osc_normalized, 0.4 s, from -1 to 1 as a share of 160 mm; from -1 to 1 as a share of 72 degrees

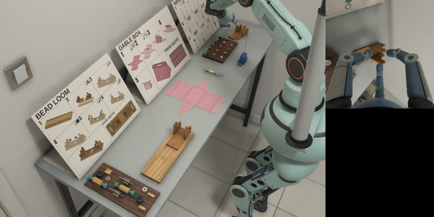R 466 -528 88, -22 -72 -66, -63 -41 66, 38, tips 0 -27 146, 23 13 146, -24 14 147. Base. Camera -89 1095 1070, 38 -60 -71, -85 -53 0

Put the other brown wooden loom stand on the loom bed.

[-0.031, -0.132, -0.116, 0.000, 0.000, 0.000, 0.47, 0.000, 0.000, 0.000, 0.000, 0.000, 0.000, 0.000, 0.000, 0.000, 0.000, 0.000, 0.000]
